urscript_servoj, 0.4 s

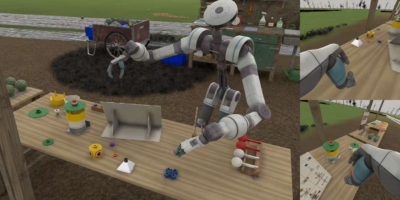R joints 58 57 -23 111 40 -90 79, 746 -421 341, 26 26 -93, 70 -71 -1, 50, tips 21 23 153, 30 93 154, 6 93 154. L joints 51 41 -23 77 74 -59 6, 808 332 87, -7 -52 -85, -99 12 1, 18, tips 24 -32 133, 25 -85 136, 9 -54 92. Torso joints 508. Base. Camera 1810 1162 1085, -60 -67 -45, -75 66 1
servoj([1.0162, 0.9929, -0.3955, 1.9400, 0.6900, -1.5640, 1.3829]) # right
rq_move(148) # right
set_thumb([0.021, 0.023, 0.153]) # right
set_index([0.030, 0.093, 0.154]) # right
set_middle([0.006, 0.093, 0.154]) # right
servoj([0.8858, 0.7158, -0.3982, 1.3479, 1.2981, -1.0297, 0.1021]) # left
rq_move(217) # left
set_thumb([0.024, -0.032, 0.133]) # left
set_index([0.025, -0.085, 0.136]) # left
set_middle([0.009, -0.054, 0.092]) # left
set_torso([0.508])
set_base([0.000, 0.000, 0.0000])

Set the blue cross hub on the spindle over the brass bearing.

servoj([1.0152, 0.9930, -0.3945, 1.9393, 0.6913, -1.5620, 1.3826]) # right
rq_move(147) # right
set_middle([0.006, 0.094, 0.154]) # right
servoj([1.0827, 0.5933, -0.4226, 1.0216, 1.2345, -0.9908, 0.0389]) # left
set_base([0.000, 0.000, -0.0001])
